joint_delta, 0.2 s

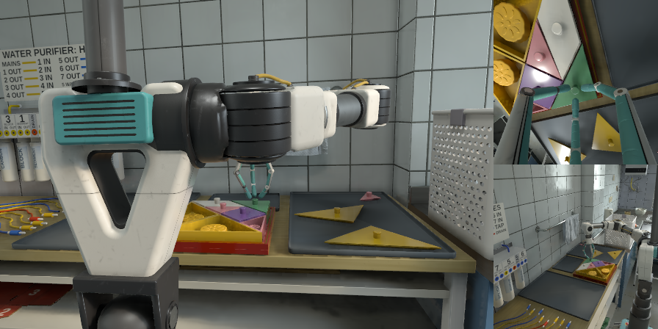R joints 99 42 -88 94 -84 99 -78, 517 -149 86, -9 -3 -100, 65 -76 -4, 26, tips 0 -20 199, 17 9 199, -18 10 199. Torso joints 309. Base. Camera -410 -253 324, 98 13 -15, 13 -99 -4

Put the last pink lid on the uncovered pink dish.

R523520508486502525498501t500500500i500500500m500500500 B500500500
